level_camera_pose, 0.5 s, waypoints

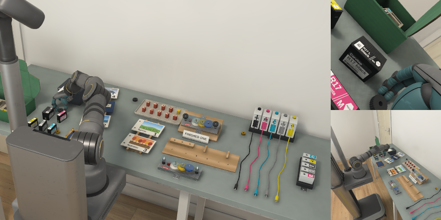R -420 1153 1644, 0 100 -1, -94 0 35, 28, tips 13 19 104, 20 60 105, 6 60 106. Base. Camera 1166, 4 56 83, 100 -7 0
R395788661500600499406500535028t500500500i500500500m500500500 B500500500

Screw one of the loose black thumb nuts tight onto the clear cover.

R395788661500600499406500535018t500504500i500494500m500492499
